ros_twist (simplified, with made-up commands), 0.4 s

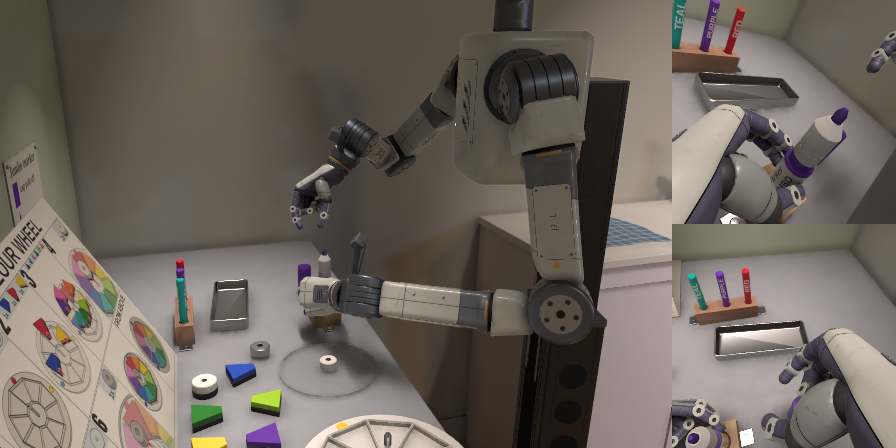R 441 -82 197, 4 47 -88, 93 -33 -14, 20, tips 15 22 124, 15 71 125, 6 43 74, -10 40 66, -22 39 59. L 409 10 76, -13 -89 -44, -99 15 0, 23, tips 16 -28 124, 24 -66 125, 7 -66 125, -10 -43 56, -22 -41 51. Camera 386 1118 568, 0 -95 -30, -100 0 0

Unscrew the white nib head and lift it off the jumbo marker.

right_twist: {linear: {x: -0.029, y: 0.081, z: 0.020}, angular: {x: -0.41, y: 0.15, z: -0.44}}
right_gripper: {position: 0.023}
right_thumb: {thumb_x: 0.000, thumb_y: 0.000, thumb_z: 0.000}
right_index: {index_x: 0.000, index_y: 0.000, index_z: 0.000}
right_middle: {middle_x: 0.000, middle_y: 0.000, middle_z: 0.000}
right_ring: {ring_x: 0.000, ring_y: 0.000, ring_z: 0.000}
right_little: {little_x: 0.000, little_y: 0.000, little_z: 0.000}
left_twist: {linear: {x: 0.000, y: 0.000, z: 0.000}, angular: {x: 0.00, y: 0.00, z: 0.00}}
left_gripper: {position: 0.009}
left_thumb: {thumb_x: 0.000, thumb_y: 0.000, thumb_z: 0.000}
left_index: {index_x: 0.000, index_y: 0.000, index_z: 0.000}
left_middle: {middle_x: 0.000, middle_y: 0.000, middle_z: 0.000}
left_ring: {ring_x: 0.000, ring_y: 0.000, ring_z: 0.000}
left_little: {little_x: 0.000, little_y: 0.000, little_z: 0.000}
